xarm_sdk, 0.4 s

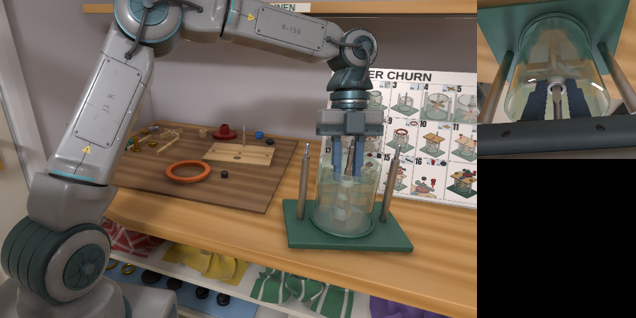R 303 -432 113, -33 -6 -94, 14 -99 1, 24. Base. Camera -259 -333 390, 89 17 -42, 19 -98 0
arm.set_servo_cartesian([302.6, -431.7, 113.4, 179.3, 19.5, 7.6])
arm.set_gripper_position(185)
base.move(0.0, 0.0, 0.0)

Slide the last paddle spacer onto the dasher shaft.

arm.set_servo_cartesian([302.5, -431.7, 113.3, 179.3, 19.5, 7.6])
arm.set_gripper_position(301)
base.move(0.1, 0.0, 0.0)
